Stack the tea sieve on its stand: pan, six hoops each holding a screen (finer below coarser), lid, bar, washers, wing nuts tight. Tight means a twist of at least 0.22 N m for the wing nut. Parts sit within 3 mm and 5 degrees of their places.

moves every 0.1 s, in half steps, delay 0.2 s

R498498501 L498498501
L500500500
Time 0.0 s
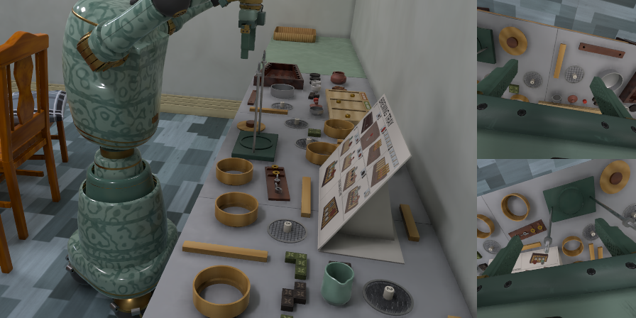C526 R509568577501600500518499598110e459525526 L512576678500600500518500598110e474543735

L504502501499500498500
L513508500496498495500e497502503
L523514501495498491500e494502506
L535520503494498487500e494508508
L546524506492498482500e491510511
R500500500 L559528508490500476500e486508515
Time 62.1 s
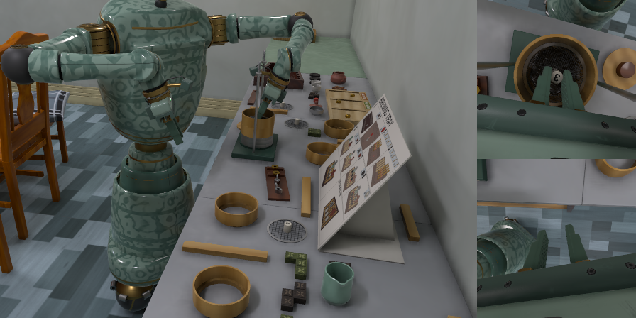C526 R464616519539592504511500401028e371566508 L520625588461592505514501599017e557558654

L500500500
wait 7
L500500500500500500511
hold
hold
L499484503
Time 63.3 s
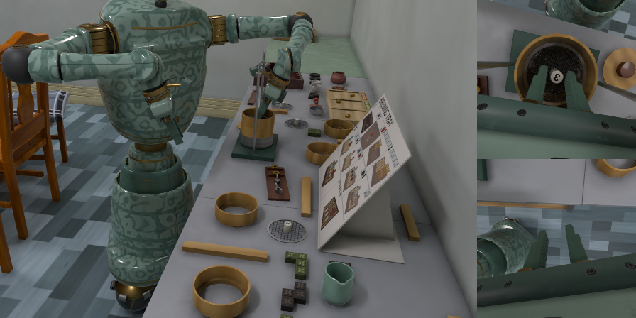C526 R464616519539592504511500401028e371566508 L520625588461592505514501599028e557558654

L499464503
L501452502
L508454504500496500492
L531460511500488500500
L562462522500480500500
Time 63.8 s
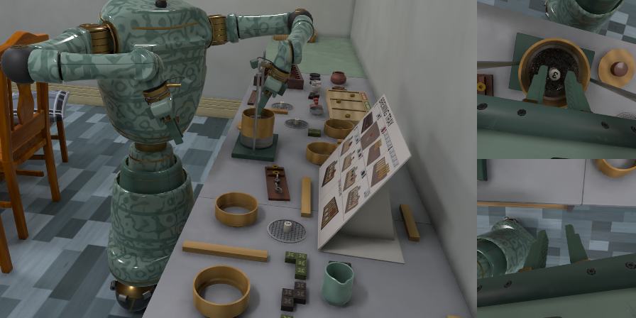C526 R464616519539592504511500401028e371566508 L521618588461592505514501599026e557555655

L586468531500474500500
L597476534500468500500
L600486535500464500500
L597494534500462500500
L595500534502460499500
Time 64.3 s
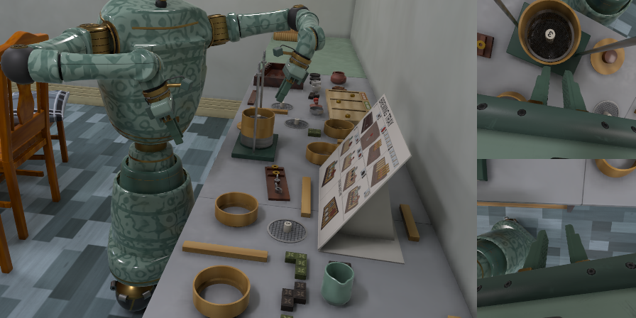C526 R464616519539592504511500401028e371566508 L540610595460592496491501600020e557553667

L593506533501460497500
L590510532501462497500e497506528
L588514530499462498500e496508527
L587516528499462498500e498510520
L588522530502462499500e498514513
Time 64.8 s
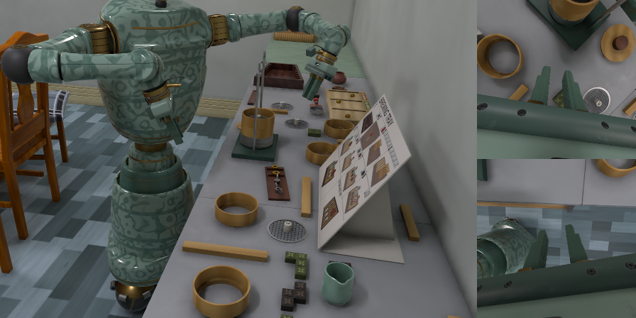C526 R464616519539592504511500401028e371566508 L565611604464592483457500590020e556556679

L588524530502460499500e499512509
L588528532499460498500e500512506
L589536534499462498500
L591546534500462500500
L591554534500464500500
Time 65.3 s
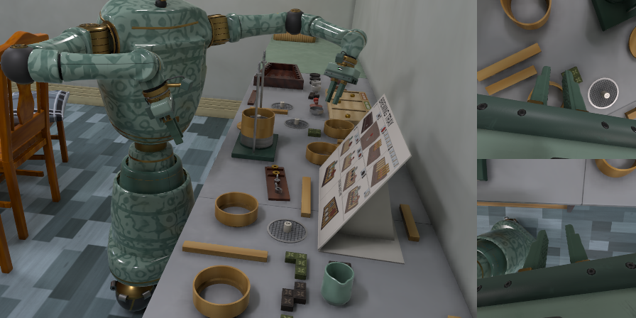C526 R464616519539592504511500401028e371566508 L588617613473592472428500570020e556559682

L586560533499466498500
L572556527501472497500
L553544521501482497500
L531526511499490498500
L512510505
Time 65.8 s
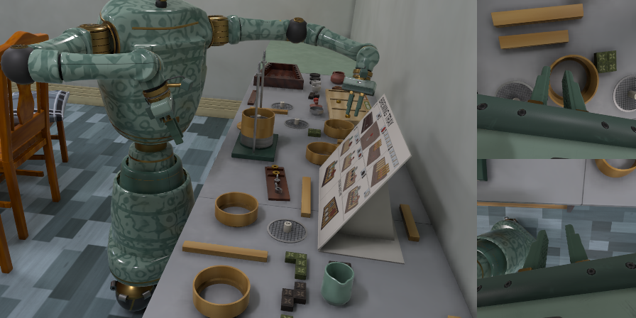C526 R464616519539592504511500401028e371566507 L609632622481592466411499546020e558566676

hold
hold
L500516500
L500534500
L500548500
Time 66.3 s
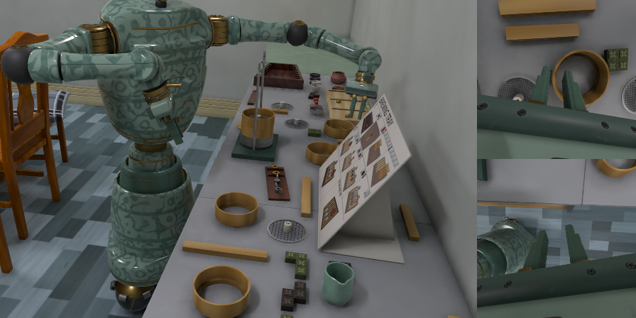C526 R464616519539592504511500401028e371566507 L612634623483592465410500543020e558568673

L499552498
L500544500
L500530500
L500514500
hold
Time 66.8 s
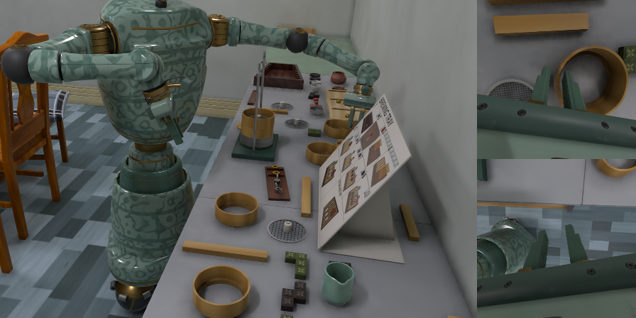C526 R464616519539592504511500401028e371566507 L612646623483592465410500543020e558574670

hold
L498498501500500500480
hold
hold
L500500500
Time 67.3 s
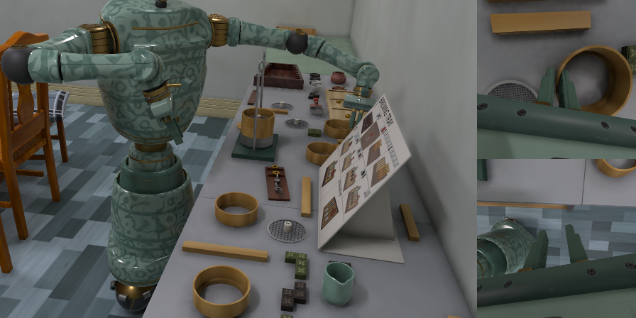C526 R464616519539592504511500401028e371566507 L612647623483592465410500543004e558575669

hold
hold
L498480501
L496458501
L487444494
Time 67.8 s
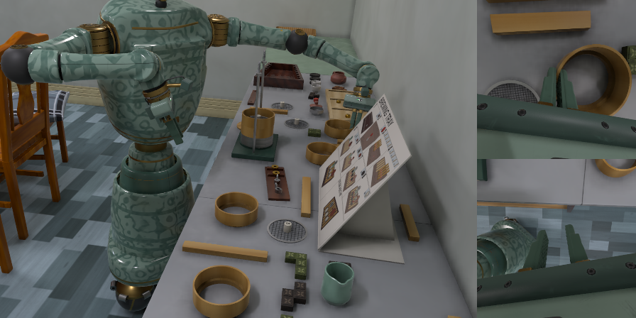C526 R464616519539592504511500401028e371566507 L612647623483592465410500543004e558575669

L471440482500502500500
L451436465500504500500
L435434454501506502500e493458532
L424436447501508502500
L420440442501510502500
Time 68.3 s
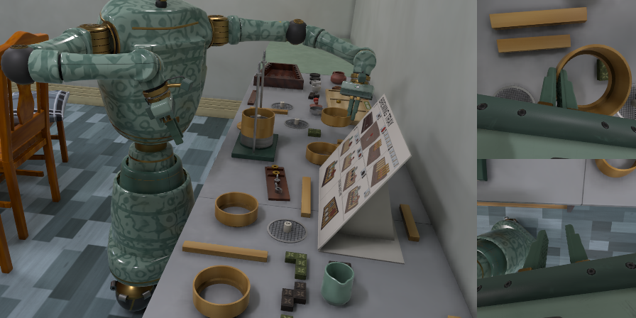C526 R464616519539592504511500401028e371566507 L605632617483592465411501545004e558567677

L421444439500510500500
L422446435500510500500
L423448432501510502500
L425452430501510502500
L425458425500510500500
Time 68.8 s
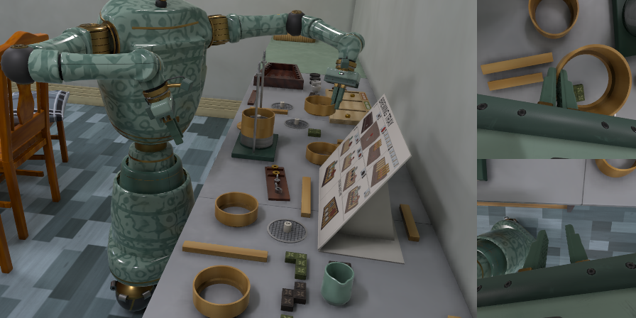C526 R464616519539592504511500401028e371566508 L585617600480592467415500552004e557560679

L423462426500510500500
L415466433500508500500e500478460
L408474444500508500500e498478467
L399484461498508501500e498482480
L393494480e499492490
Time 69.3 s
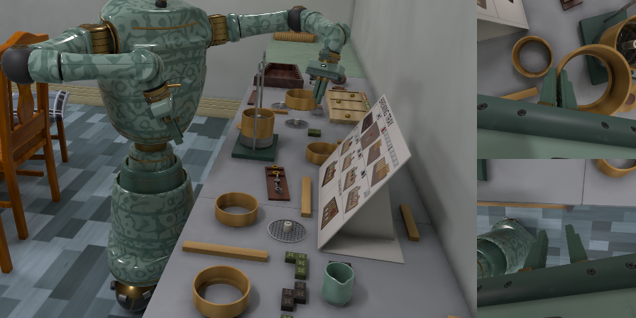C526 R464616519539592504511500401028e371566508 L564607581478592469419500559004e557554669

L390504498501502502500
L394508509
L414508513500502500500
L439508512
L469504508
